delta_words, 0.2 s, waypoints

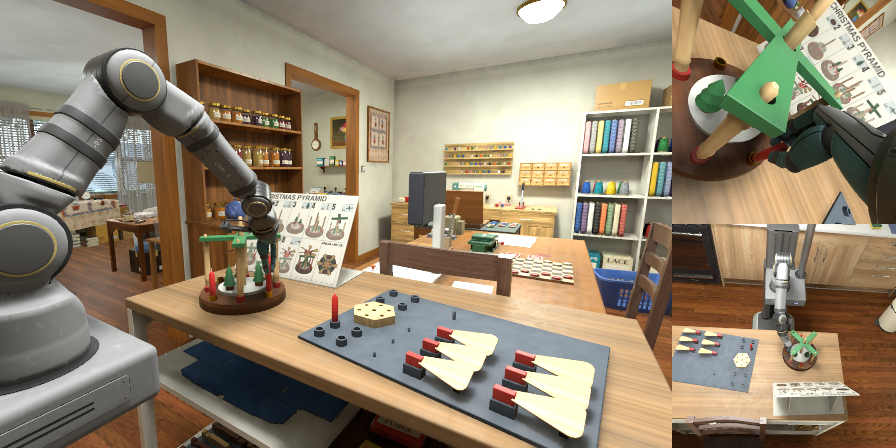R -174 250 849, 1 100 0, 8 0 100, 6, tips 13 27 104, 21 45 105, 5 47 105. Base. Camera 1190, 0 16 99, 100 0 0

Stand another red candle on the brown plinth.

R down 6 away 1 close 6t501510497i497495498m500497498 B500500500
